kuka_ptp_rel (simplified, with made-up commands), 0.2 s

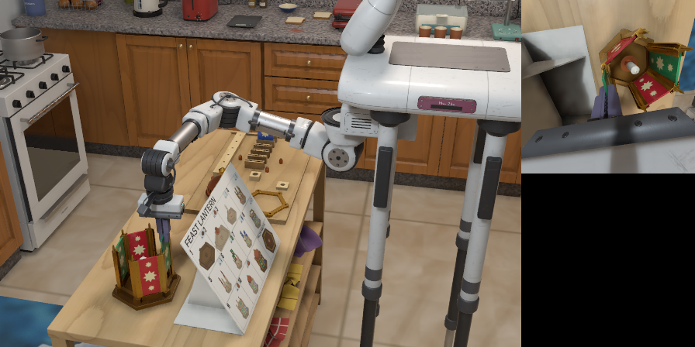R joints 5 105 -91 90 -75 89 -12, 661 356 183, 1 0 -100, 99 10 1, 3. Torso joints 669. Base. Camera 53 1685 1181, 22 -84 -49, -97 -24 -2

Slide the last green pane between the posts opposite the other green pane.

PTP_REL {A1 0.00, A2 -1.81, A3 -1.86, A4 0.90, A5 -1.85, A6 -2.02, A7 0.51}
GRIP(0.0)
